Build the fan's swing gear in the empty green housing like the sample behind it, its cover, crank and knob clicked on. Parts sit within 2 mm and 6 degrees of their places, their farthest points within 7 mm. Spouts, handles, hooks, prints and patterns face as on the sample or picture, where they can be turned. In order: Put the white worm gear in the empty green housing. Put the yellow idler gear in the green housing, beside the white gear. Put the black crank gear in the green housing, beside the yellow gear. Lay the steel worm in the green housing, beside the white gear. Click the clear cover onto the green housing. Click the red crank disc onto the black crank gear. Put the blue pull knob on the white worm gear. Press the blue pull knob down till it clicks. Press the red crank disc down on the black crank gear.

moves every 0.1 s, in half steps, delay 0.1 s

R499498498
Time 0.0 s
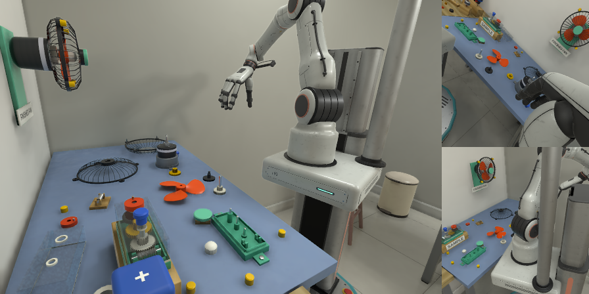C517 R525534537500600500431500428136t521485675i530648677m506649678r482650673l460647646e570439469

B496498500
B486493500
B473487500
B461481500
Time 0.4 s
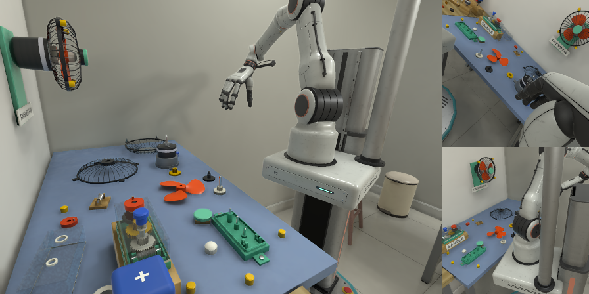C517 R526534541501600501431501428136t521485675i530648677m506649678r482650673l460647646e570439471

R503500501 B453476500
B449474500
B448474500
B450475500
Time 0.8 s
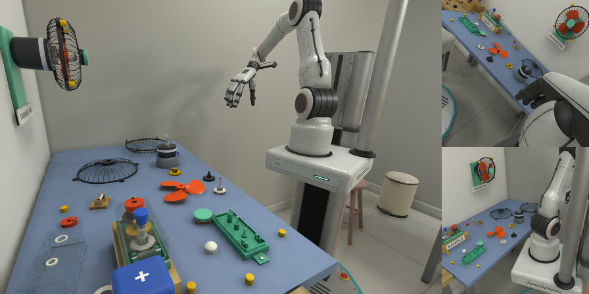C517 R533534563500600500431500428136t521485675i530648677m506649678r482650673l460647646e577439491

B458478500
B468483500
B480490501
hold
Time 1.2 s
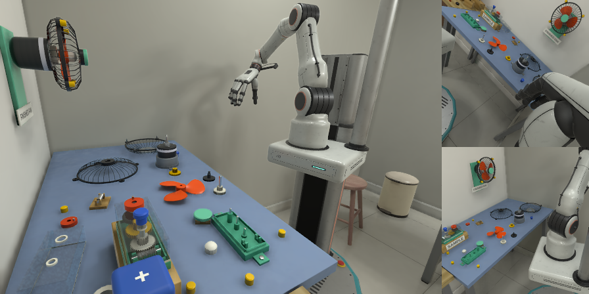C517 R538534582500600500431500428136t521484675i530648677m506649678r482650673l460647646e583439512

hold
hold
hold
hold
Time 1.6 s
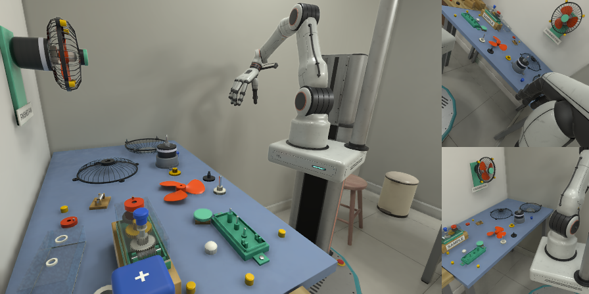C517 R538534581500600500431500427136t521484675i530648677m506649678r482650673l460647646e583439514

hold
hold
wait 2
Ri501500500m501500500r500485502l500497502
Ri503500500m502500500r501441491l502469509
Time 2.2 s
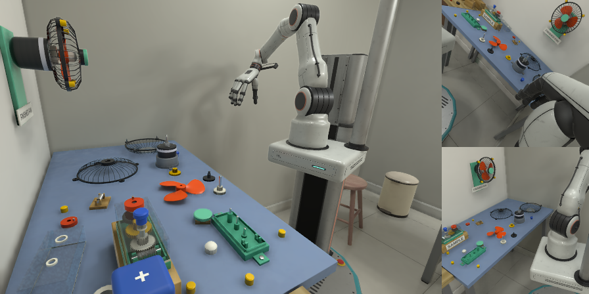C517 R539534582500600500431500427136t521484675i530648677m506649678r482649673l460647646e583439514

Ri503500500m503500500r502417458l509424494
Rr503432425l510415454
Rr502471436l506448436
Rl501488453
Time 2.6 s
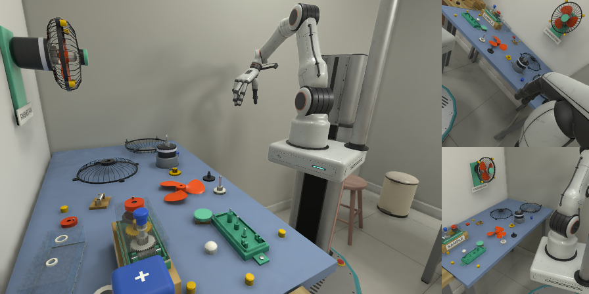C517 R539534582500600500431500427136t521484675i533648677m509649678r484561627l468567636e583439514

Rl499502479
Ri501498501r501500497l501501493
R498500490t500506501i501491501m500494500l501501496
R495502476t500511502i500486501m500488500r500500499
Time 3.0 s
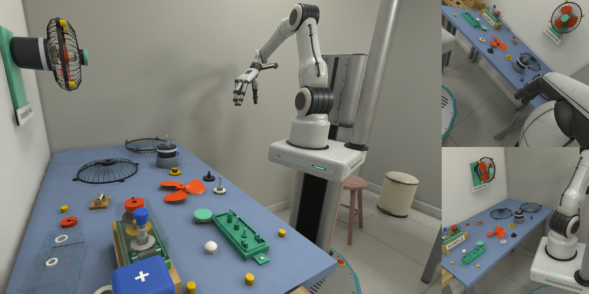C517 R539534582500600500431500427136t521484675i533648677m509649678r486557595l469555587e583439514

R490506457t500511501i500489500m500488500
R485510439500498500500t500512500i500490499m500488500
R481512422500496500500t500510500i500489500m500488500
R478514410498496501500t500511500i500488500m500488500
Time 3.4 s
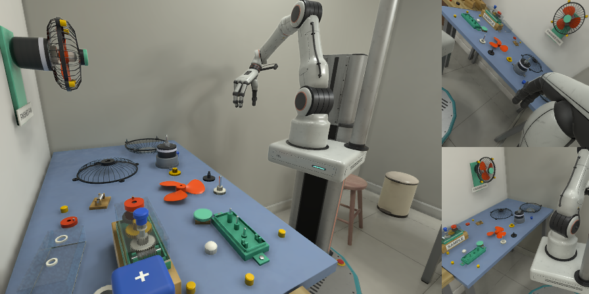C517 R537535574501600500432501427114t522498677i534632678m509635678r486557594l469556585e584437508

R475516401498496501500t500511500i500487500m500488500
R476518398498494501500t500510500i500488500m500488500
R475518396498494501500t500510500i500488500m500488500
R475518396499494503500t500510500i500488500m500488500
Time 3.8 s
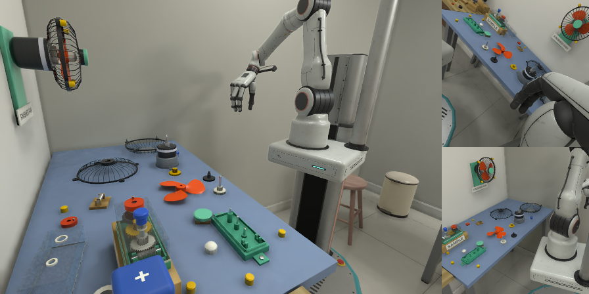C517 R532539554501600500434501425083t521512677i534615678m509619678r486557594l469556585e586433495

R474516399497492503500t500510500i500488500m500488500
R474516399496492501500t500510500i500488500m500488500
R473518397496492501500t500510500i500488500m500488500
R475518396496492501500t500510500i500487500m500488500
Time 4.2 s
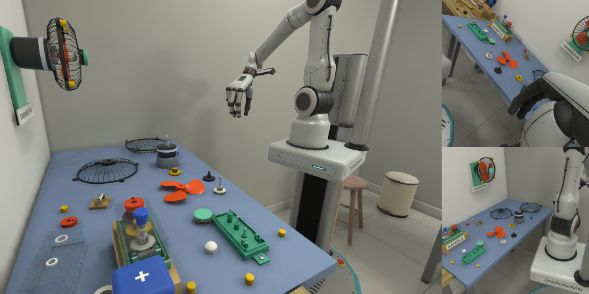C517 R525544529501600500439500421051t521526677i534597678m509601678r486557594l469556585e591431481

R475516396496490501500t500511500i500489500m500488500
R476516398495490504500t500512500i500494500m500494500
R474518399495490504500t500512500i500497500m500494500
R476516404494490502500t500501499m500498499
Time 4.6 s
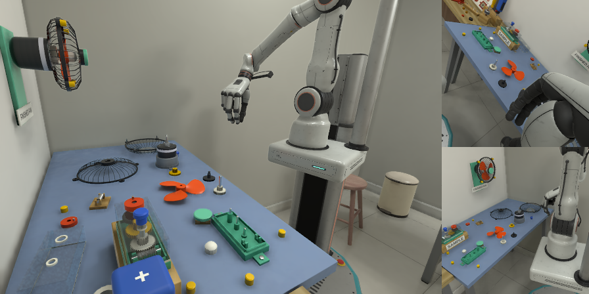C517 R521547509501600499444499417027t522538677i534585678m509588678r486557594l469556585e595431476

R478514414496490501500t501509497i499494498m500492498r500500498l501500498
R481512428497490503500t500503500i500500499m500499500r500500501l501500500
R485508446495492504500i500501500r500500501
R490506463t499501501
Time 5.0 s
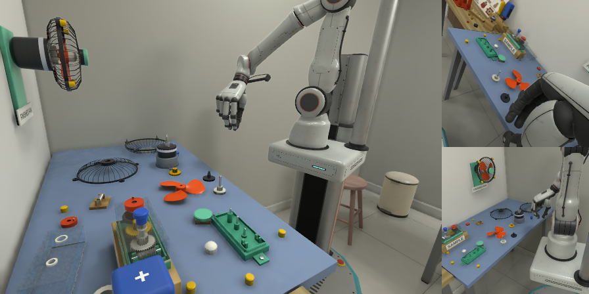C517 R516551491501600498450498413013t522547675i533581677m509583677r486557593l470556584e599431474

R494502479496498501500t500507498i499497500m500496499r500500499l500500499
Rt501518494i499491497m500491496r500500496l500500496
Rt500499500i500501500m500501500r500501500l500499500
Ri501505501r500500502l500500501
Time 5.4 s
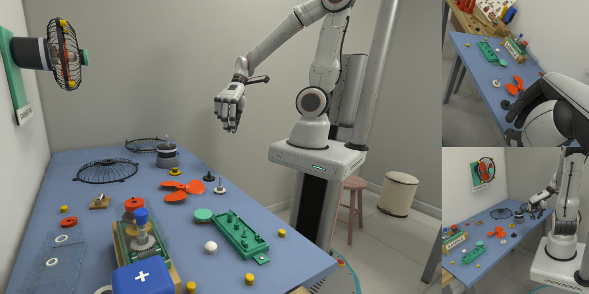C517 R515552485500600496453497412004t522555674i533580677m509580676r486557592l470556583e599431475

Ri501506502
R497502493
R494504479500498500500t500499501
R491506461500494500500
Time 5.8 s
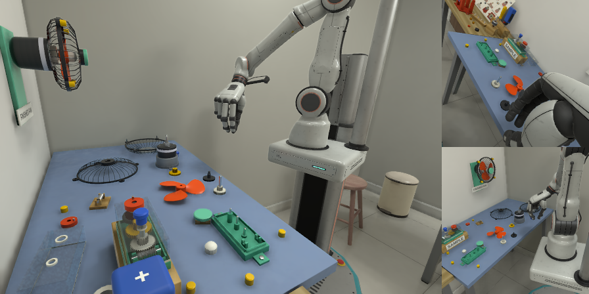C517 R514552484500600496453496412015t522548676i534585678m509585677r486557594l469556584e599431475

R487508443498492501500
R481512428498488501500
R478516416496486501500
R477518406496486501500
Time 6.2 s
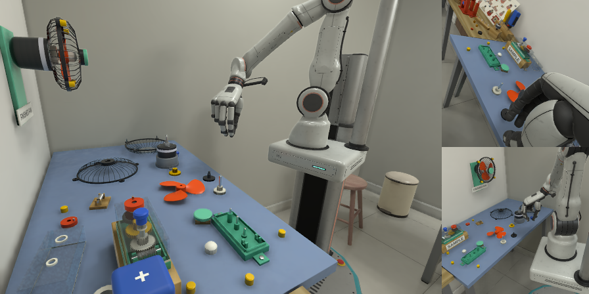C517 R511554473501600496458496409015t521548677i534585678m509585677r486557594l469556584e598431476

R476518400494486502500
R476516400494484502500
R475518401494482502500
R474518405493482503500
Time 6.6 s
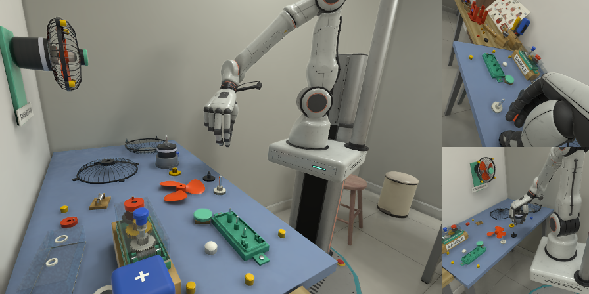C517 R506558452502600494469495405015t522548677i534585678m509585677r486557594l469556584e590431479

R476518409493482503500
R480518420494486502500
R484520431494488502500
R489520455494490502500
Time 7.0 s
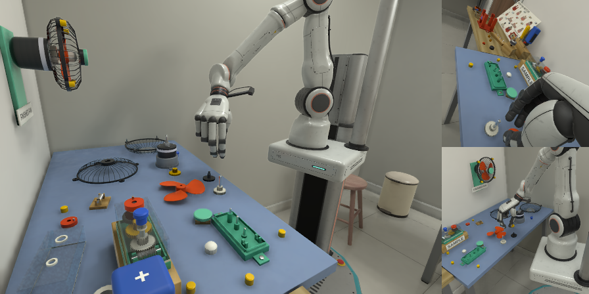C517 R501563433503600493481493402015t522548677i534585678m509585677r486557594l469556584e577432477

R494522479494494502500
R498516494
hold
R500500500498500501500
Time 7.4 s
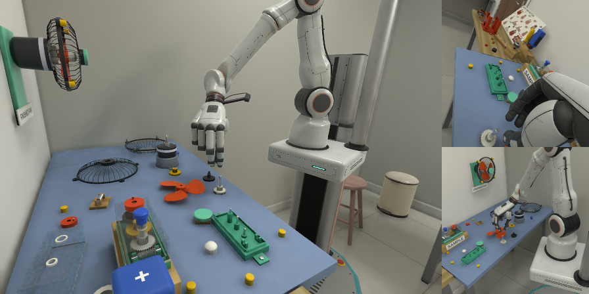C517 R500567426503600491486491401015t522548677i534585678m509585678r486557594l469556584e570434475

hold
hold
R503512501
R506534500
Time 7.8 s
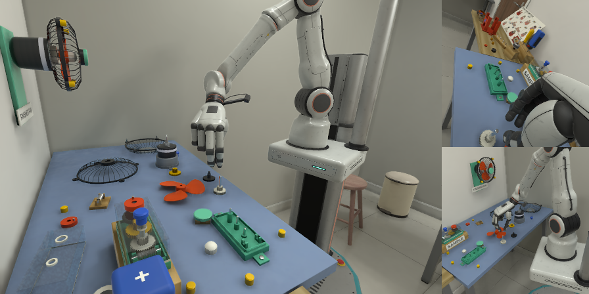C517 R500567426503599490486490401015t522548677i534585678m509585677r486557594l469556584e569434475

R507552497
R509562495
R507556495
R505546496t500501500i500499500
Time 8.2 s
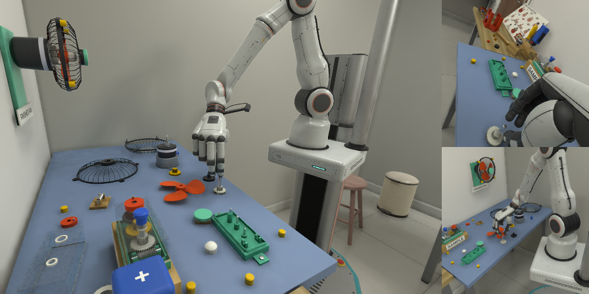C517 R501579425504599490487491401015t522548677i534585678m509585678r486557594l469556584e560437474

R504530499t500506500i500495500m500496500
R502516499i500495500
R500504500t500505500i500494500m500496500
R500500500t500505500i500494500m500496501
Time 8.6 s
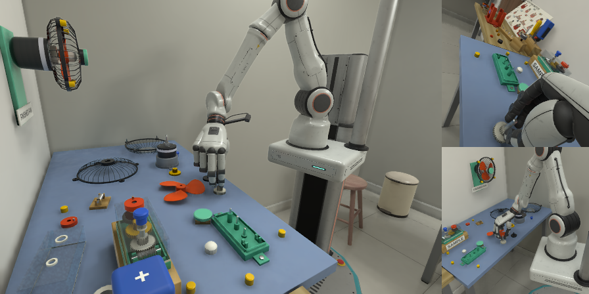C517 R502585425503599490487490401007t522552677i534581678m509582678r486557594l469556584e556439473

Rt499500500i500499500m500496501
Rt500500499m500495500
Rt501504499i499496499m500499499
Rt501508498i499494498m500499498r500501497l501500498
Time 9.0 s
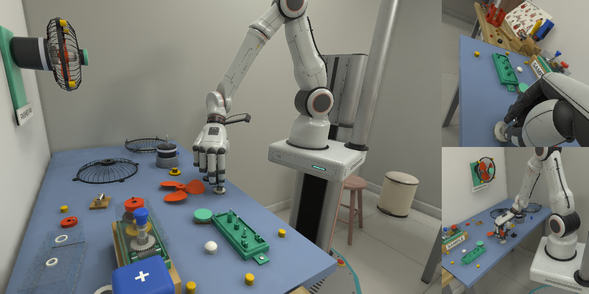C517 R501585425503599490487490401003t521553677i534579679m509577678r486557594l469556584e556439473

Rr500500496l501501496
R502494499r500500496
R502486499i499495499r500500496l501501496
R501474491500504500500r500500496l500501497
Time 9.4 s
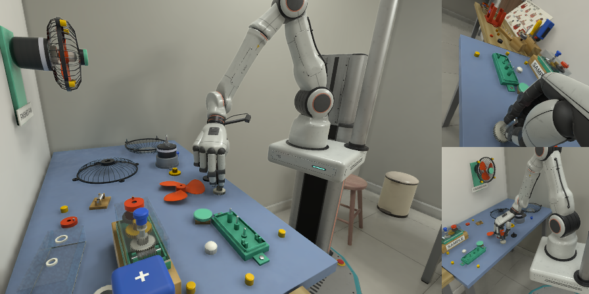C517 R502585425503599490486490401000t520556677i534578678m509576676r486557590l470557581e557439473

R498464479500510500500t502505499r500501496l500501497
R498454460500518500500
R497450441500526500500i498494498r500502498l500500498
R498448428500530500500
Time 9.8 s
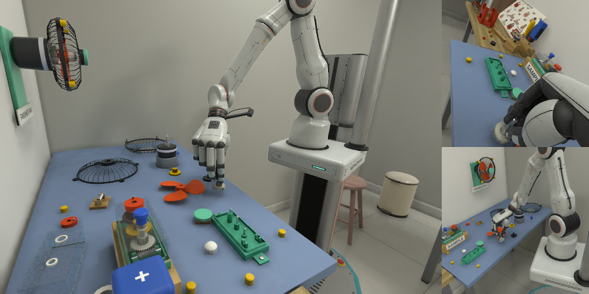C517 R501576418502599490476491403000t520556677i535578679m509576676r486558585l469558577e568435472

R500446423500532500500
R505446419498534501500
R510452419499534503500
R517462416499534503500
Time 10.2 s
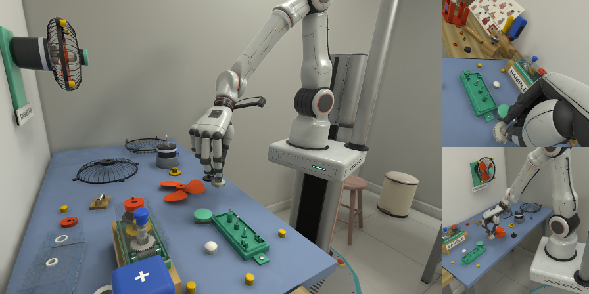C517 R501567403501600490456491410000t520555677i534578679m509576676r486559584l469558576e577433471

R523474416498534501500
R532488415498534501500
R538498415498534501500
R545510423500532500500
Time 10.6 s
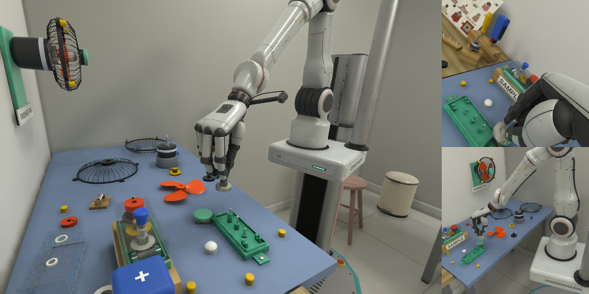C517 R506562382497599490432491427000t520555677i534578679m509576676r486559584l469558576e583432468

R545516429501530502500t503506498r499500499
R540520437499528503500
R531528454498522501500
R521530471498514501500
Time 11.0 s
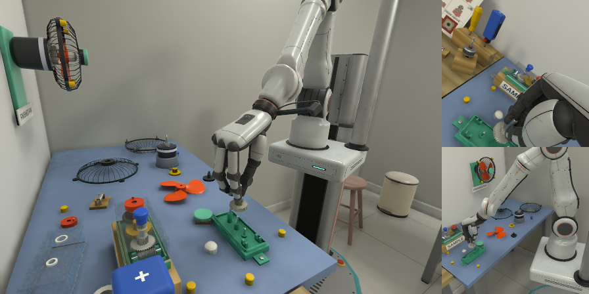C517 R514566369495600492419491442000t520556677i534578679m509576676r486559584l469558576e582433461

R511528485500508500500
R503518497
hold
R499498503498500501500
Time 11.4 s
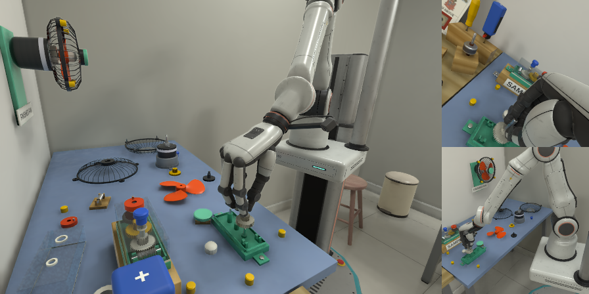C517 R517572365494599492415491449000t520556677i534578679m509576676r485559584l469558576e580435454

R501498502
hold
hold
R501500502
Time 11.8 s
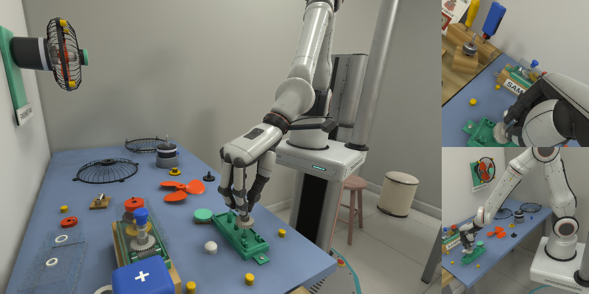C517 R517572365494599491415490449000t520556677i534578679m509576676r485559584l469558576e580435454

R501506502
R501510502
R501510502
R501508502
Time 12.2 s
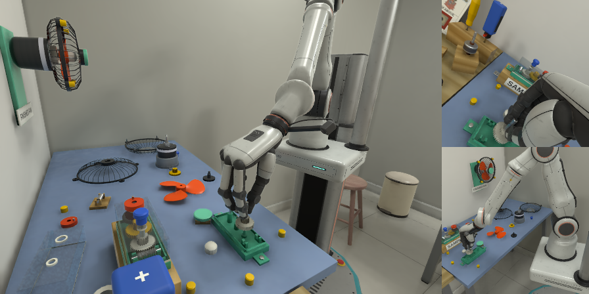C517 R517573365494599491415490449000t520556677i534578679m509576676r485559584l469558576e579436453

R501510502
R501510502
R501510502
R501510504
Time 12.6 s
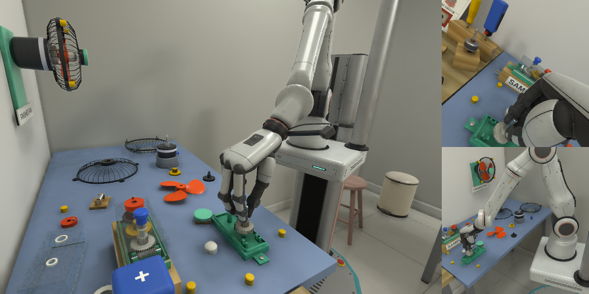C517 R517576365494599491415490449000t520556677i534578679m509576676r485559584l469558576e578436451

R501510504
R501510502
R499510503
R499510503
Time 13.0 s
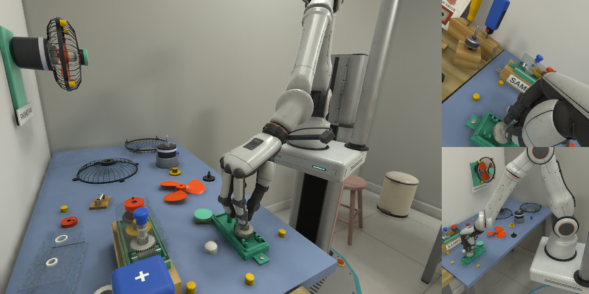C517 R518578365494599491415490449000t520556677i534578679m509576676r485559584l469558576e578437450

R501508502
R501504502
hold
hold
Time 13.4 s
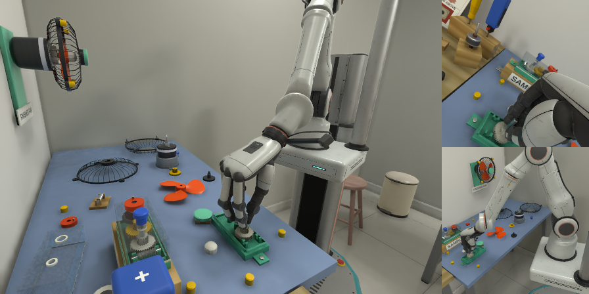C517 R518580365494599491415490449000t520556676i534577679m509576676r485559584l469558576e577438449

Rt502503499i499497499
R499500503t500501500i500501500
Rt500499500m500501500
Rt500498500i500502500m500502500
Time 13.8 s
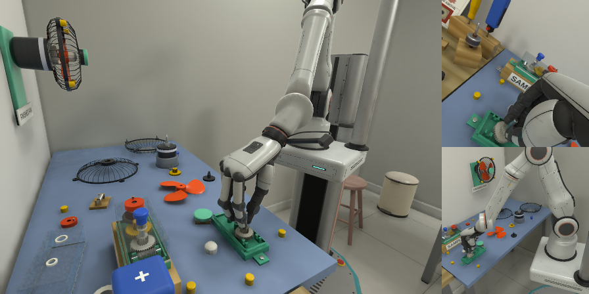C517 R518580365494599491415490449001t520555677i534578679m509576676r485559584l469558576e577438449

Rt500498500i500502500m500503500
Rt500497500i500503500m500504500
Rt501495500i500506500m500505501r500500503l500499502
Rt501497500i500504499r500501505l501498506
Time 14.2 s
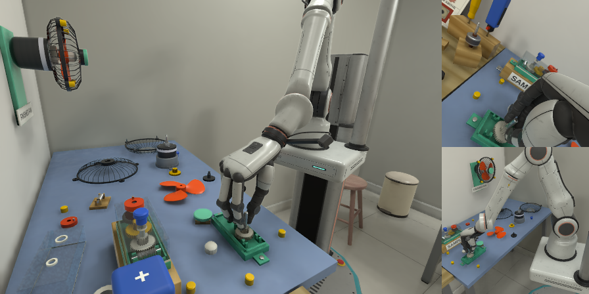C517 R517580365494599491415490449007t520552677i534581679m509580676r485559584l469557576e577438448

R501496502t501498500i500502499m500503501r500500505
R501494502t501500500l501499505
Ri500499500r500500503
Rr500500503l500500502
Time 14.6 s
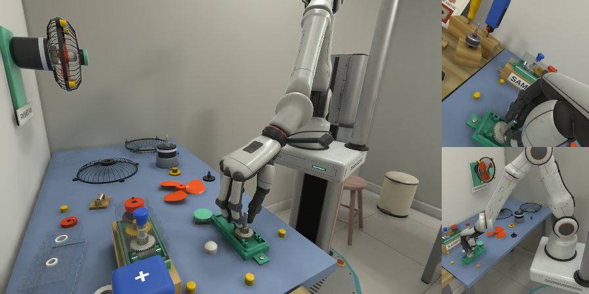C517 R517579365494599491415490449013t521549677i534584678m509583678r486559590l470555583e577437449

Rr500499502l500500502
Rr500499501
R499494503t500496500i500504500m500504500r500499501
R501486502r500499501l501500500
R500470504500502500500r500499501
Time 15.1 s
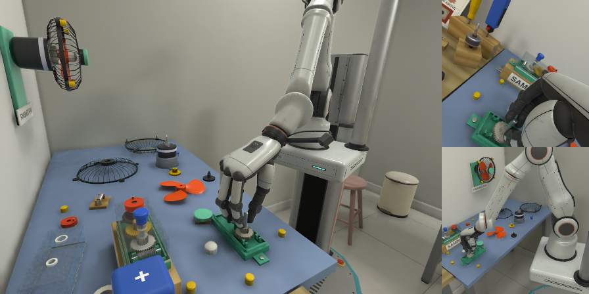C517 R517579365494599491415490449014t521549677i534584678m509584678r486558593l469555585e577437449

R498454507
R487454522503506501500
R469472553506510504500
R455486577508514503500
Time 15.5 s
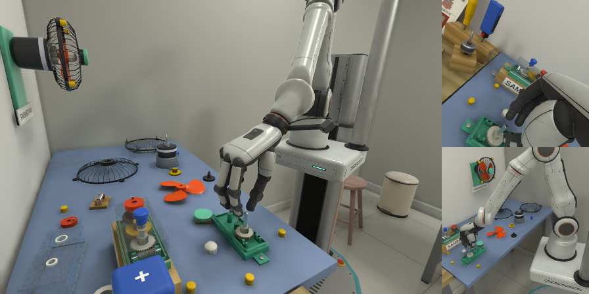C517 R516571367493599492414490451020t521546677i534587678m509587678r486557593l470555585e580435455

R450490586506516504500
R446492587507518506500
R445494590509518507500
R445498590510516505500
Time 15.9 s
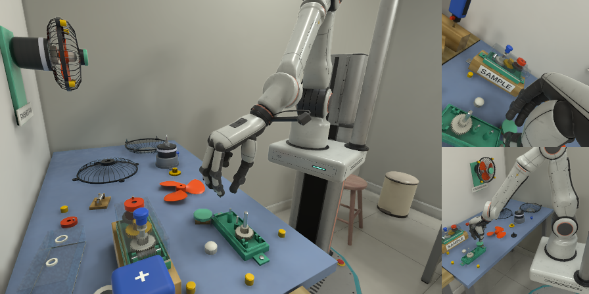C517 R504568387489599498408489462020t521545677i534587678m509587678r486557594l470555585e582433464

R446498589508516505500
R445498592508518505500
R446498587511516506500
R444498588511516506500
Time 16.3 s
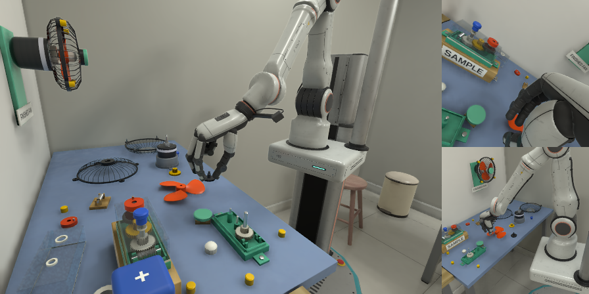C517 R492568407486599505405488473020t521545677i534587678m509587678r486557594l470555585e581432467

R446498587508516505500
R445498590508518505500
R446498589510518505500
R445498590510516505500
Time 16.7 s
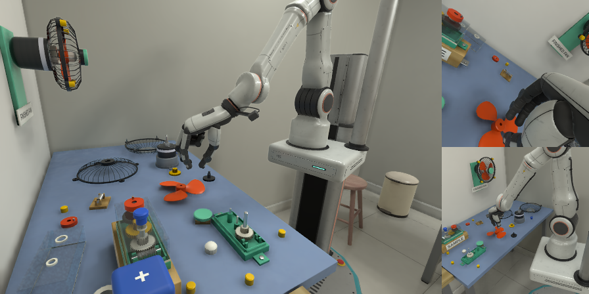C517 R481568424484598512402487482020t521545677i534587678m509587678r486557594l470555585e580432469

R444498588510516505500
R444500588510518505500
R447500585510518505500
R453502574510514503500
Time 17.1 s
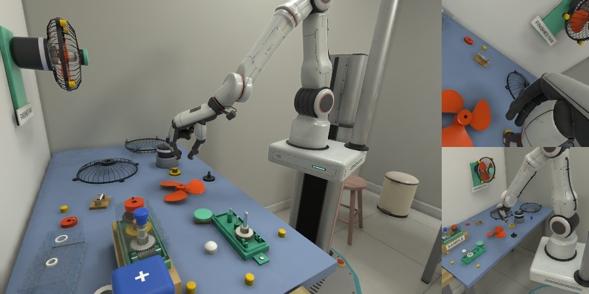C517 R468568446485597521401486495020t521545677i534587678m509587678r486557594l470555585e573434469

R461504560510512503500
R472510543508510503500
R485516521
R493516509503502503500
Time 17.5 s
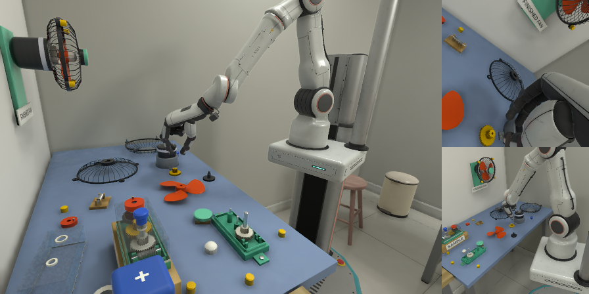C517 R461569457486595527401485502020t521545677i534587678m509587678r486557594l470555585e568435469

R499508503
hold
hold
hold
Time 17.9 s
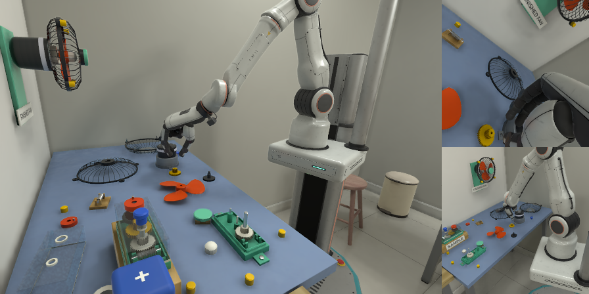C517 R460572458485595528401484503020t521545677i534587678m509587678r486557594l470555585e566436468

hold
hold
R502500499
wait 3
R501518502
R499540503
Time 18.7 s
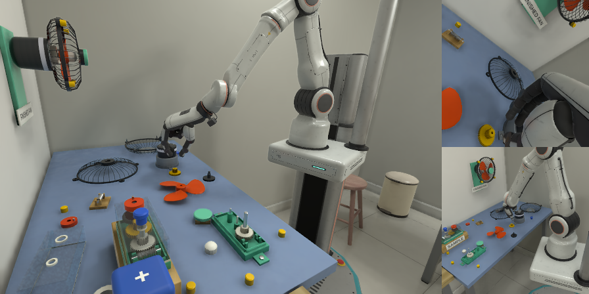C517 R460572458485595528401484503020t521545677i534587678m509587678r486557594l470555585e565436468

R496556506
R494554507
R497546508
R498534507t500503500i500497500m500498500
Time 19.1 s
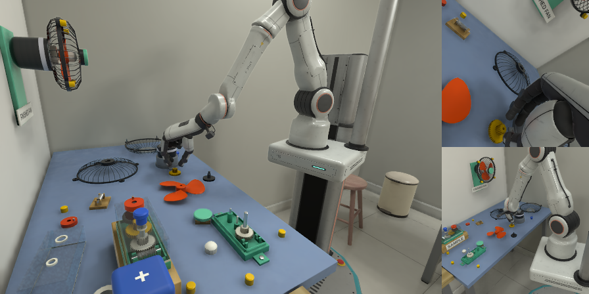C517 R459584459486595528401484503020t521545677i534587678m509587678r486557594l470555585e557440465

R500522504t500506500i500495500m500496500
R501510502i500495500m500496500
R501502502t500505500i500495500m500496500
Rt501499500i499499500m500496500
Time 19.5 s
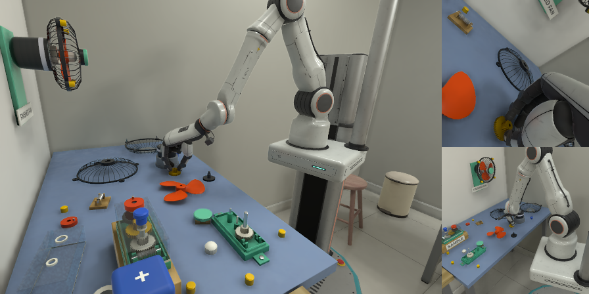C517 R458588460485595528401484502013t521550677i534584679m509583678r486557594l470555585e552442464

Rm500496500
Rm500495500
Rm500495500
Rm500495500
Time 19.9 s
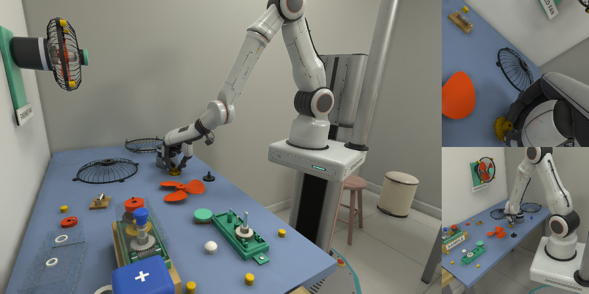C517 R458588460485595528401484502011t521548677i533584679m509577678r486557594l470555585e552442464

Rt501504499i500497499m500500499
Rt501507498i500495499m500500499r500500497l500501497
Rt501508498r500500496l501501496
Rr500500496
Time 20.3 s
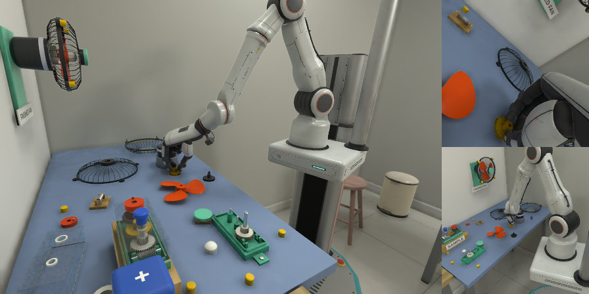C517 R458588460485595528401484503007t521551676i534583679m509576677r486557591l470556582e552442464

Ri499495498m500499500r500500496l501501496
Rr500500496
Rr500501496l500501497
Rt502505499r500501496l500501497
